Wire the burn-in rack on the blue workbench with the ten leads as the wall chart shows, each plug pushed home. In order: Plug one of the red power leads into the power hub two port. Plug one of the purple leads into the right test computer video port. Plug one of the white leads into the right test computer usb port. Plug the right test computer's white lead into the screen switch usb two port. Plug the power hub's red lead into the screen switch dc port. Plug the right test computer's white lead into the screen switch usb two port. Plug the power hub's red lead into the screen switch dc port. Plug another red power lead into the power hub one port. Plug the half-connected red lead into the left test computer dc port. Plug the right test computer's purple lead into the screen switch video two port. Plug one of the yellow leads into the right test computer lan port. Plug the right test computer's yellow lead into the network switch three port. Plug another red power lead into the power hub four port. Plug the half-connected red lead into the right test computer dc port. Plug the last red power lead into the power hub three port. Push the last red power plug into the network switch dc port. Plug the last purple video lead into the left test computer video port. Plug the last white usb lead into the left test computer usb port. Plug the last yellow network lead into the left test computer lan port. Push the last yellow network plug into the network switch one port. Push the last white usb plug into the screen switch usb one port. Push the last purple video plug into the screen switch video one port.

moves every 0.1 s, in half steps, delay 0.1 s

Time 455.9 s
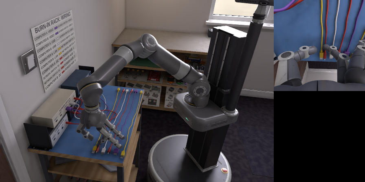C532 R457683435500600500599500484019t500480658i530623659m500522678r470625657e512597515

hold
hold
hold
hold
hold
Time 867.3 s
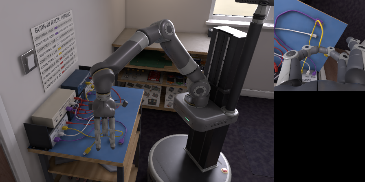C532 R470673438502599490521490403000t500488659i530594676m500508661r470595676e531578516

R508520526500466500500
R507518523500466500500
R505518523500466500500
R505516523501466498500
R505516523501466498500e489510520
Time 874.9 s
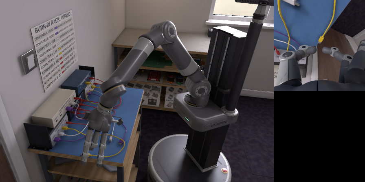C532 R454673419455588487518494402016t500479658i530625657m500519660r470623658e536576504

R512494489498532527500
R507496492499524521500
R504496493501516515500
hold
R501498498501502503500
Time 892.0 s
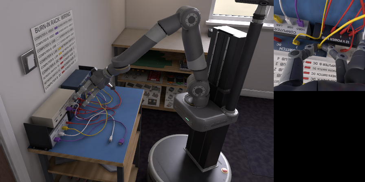C532 R430662513424564514491511401011t500483676i530624658m500516678r470624657e562562520

Rt500498499
Rr500499501
R503496499r500497503
R514482496
R529468495m500500499r500500501
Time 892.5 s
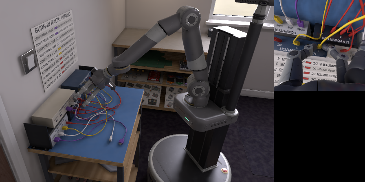C532 R431662513425564514490511401015t500481675i530625657m500519678r470623658e564561520

R549454493501500498500
R562452491t500498500m500501500r500502498
R552464494497504491500t500498501m500501501
R535482495495506484500t500498501m500501501
R523492495494504481500m500501501r500503497
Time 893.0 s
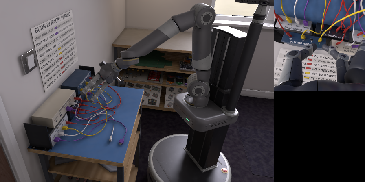C532 R444651511428567515489510401017t500479675i530625657m500519677r470622660e580558517

R525492496494504481500r500504496
R525490496492504480500
R527494496489506471500r500505496
R528496497485508463500r500503497
R523498495486506466500r500503497
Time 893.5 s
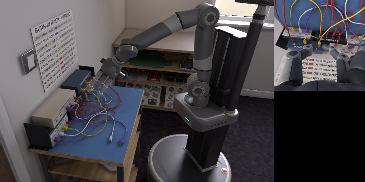C532 R451649510445582511486504401019t500478676i530625657m500520678r470623658e581558518

R516500497489504475500r500501499
R509500499494502485500
hold
hold
R500500500500502500500
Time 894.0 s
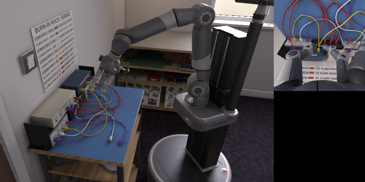C532 R455649509458591507485500401019t500478676i530625657m500520678r470625657e578558518

hold
hold
Rt500499500m500501500
Rt500489504m500510503
Rt500467508m500533507
Rt500444504m500555503
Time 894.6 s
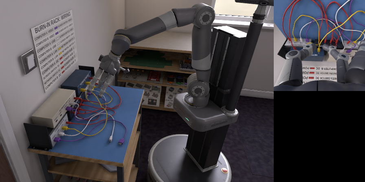C532 R455649509458591507484500401030t500473678i530625657m500526680r470625657e578558518

Rt500445498m500557496
Rt500456492m500539493
hold
hold
Rt500495498
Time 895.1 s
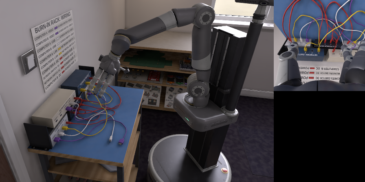C532 R455649509458591507484500401153t500410677i530625657m500589679r470625657e578558518

R500500500500498500500t500502499m500497499
R501502492498494499500t500504500m500496500
R503504484499490497500t500504500m500495500
R505506478499486496500t500504500m500495500
R506506475499484496500t500504500m500496500
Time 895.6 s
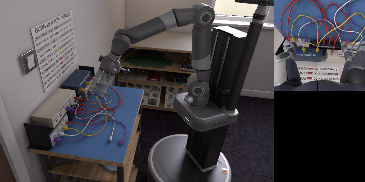C532 R455650506459591504489500401149t500412676i530625657m500584678r470625657e577559518

R508508469497480495500m500496500
R510510463498478493500t500503500m500496500
R509510461498474493500t500503500m500496500
R509510459498472493500t500503499m500496499
R510510457499472491500t500503499m500496499
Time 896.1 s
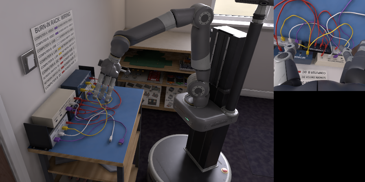C532 R458652496464593495511499401136t500418677i530625657m500577679r470625657e575559518

R511510455499472491500t500503500m500496500
R509510454501472492500t500503500m500495500
R510510457501472492500t500504500m500494500
R510512457501472492500t500504500m500495500
R510512457501474492500t500504500m500494500
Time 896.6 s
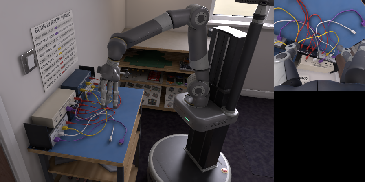C532 R461655484474596487537497407124t500423676i530625657m500570678r470625657e569560518

R509512454501472492500t500504500m500494500
R509510454501472492500t500504500m500494500
R510510457503472492500t500504499m500494500
R511510455502472494500t500504499m500494500
R511512455502472494500t500504500m500494500
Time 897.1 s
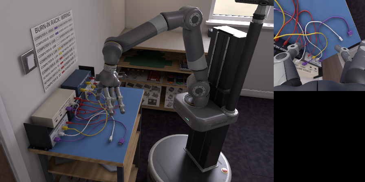C532 R464658472486598483561495421109t500429676i530625657m500561678r470625657e561562518

R511512455503472492500t500505500m500494500
R509512454504472493500t500505500m500494500
R509512454504472493500t500505500m500495500e461516498
R511512453504472493500t500505500m500495500e461516498
R510512457504472495500t500505500m500495500
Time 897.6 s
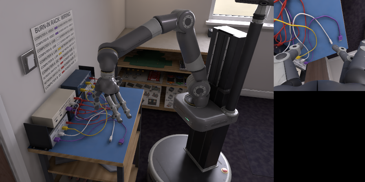C532 R467662459497599484580493440095t500435676i530625657m500553678r470625657e551566516

R511512455504472495500t500506500m500495500
R509512453506472494500t500506500m500495499
R509512453506472496500t500505500m500495496
R511512455506474496500t500505500m500494492
R511510455508472496500t500504500m500495492
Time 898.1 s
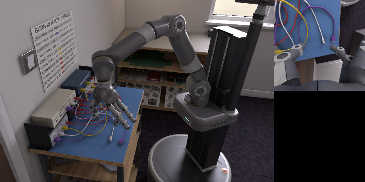C532 R470665446505599490593491463079t500442676i530625657m500544675r470625657e541571511

R509512453508472496500t500505500m500495492
R511514455505474497500t500505500m500495492
R511516461505476497500t500505500m500495492
R507522473505482497500t500505500m500496495
R503528484503492499500t500505498m500496497
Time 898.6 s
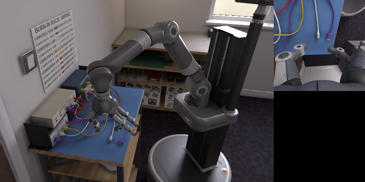C532 R473670434510599499599489488062t500449676i530625657m500534661r470625657e533578504

R501526496500498500500t500505496m500496499
R500522500t500504496m500495500
R500518500t500504494m500495500
R500514500t500506490m500495500
R500506500t500507489m500495500
